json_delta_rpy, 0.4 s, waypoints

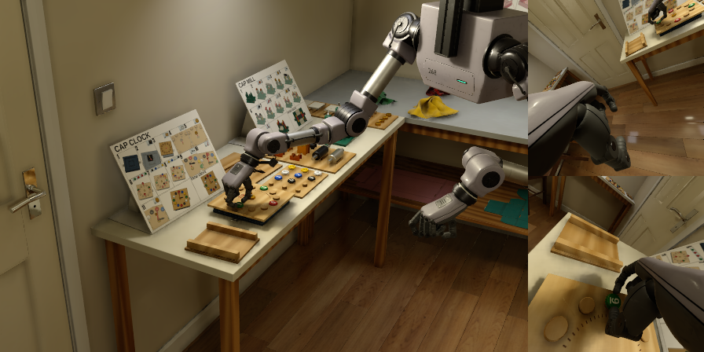R 644 -305 46, 0 0 -100, 99 15 0, 13, tips 15 26 109, 22 63 110, 5 45 63, -12 43 56, -28 40 51. L 420 330 173, 0 0 -100, -87 50 0, 28, tips 16 -17 109, 24 -76 110, 5 -43 74, -11 -40 65, -27 -38 59. Base. Camera 1546 1363 1037, -47 -78 -42, -86 51 0

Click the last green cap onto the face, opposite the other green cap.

{"right": {"position": {"x": 1.4, "y": -0.3, "z": -7.9}, "rotation": {"roll": 4.4, "pitch": 1.9, "yaw": -3.1}, "grip": 0.00, "thumb": {"thumb_x": 1.8, "thumb_y": 9.1, "thumb_z": -3.3}, "index": {"index_x": -1.0, "index_y": -8.8, "index_z": -4.2}, "middle": {"middle_x": 0.0, "middle_y": -0.8, "middle_z": 0.5}, "ring": {"ring_x": 0.1, "ring_y": 0.0, "ring_z": -0.1}, "little": {"little_x": 0.2, "little_y": 0.1, "little_z": -0.1}}, "left": {"position": {"x": 0.1, "y": 0.0, "z": 0.1}, "thumb": {"thumb_x": 0.1, "thumb_y": -0.8, "thumb_z": -0.1}, "index": {"index_x": 0.5, "index_y": 0.0, "index_z": 0.0}, "middle": {"middle_x": 0.0, "middle_y": 0.0, "middle_z": 0.1}, "ring": {"ring_x": -0.2, "ring_y": 0.0, "ring_z": 0.1}, "little": {"little_x": -0.3, "little_y": -0.2, "little_z": -0.1}}, "base": {"forward": -0.1, "left": 0.0, "turn_left": 0.0}}
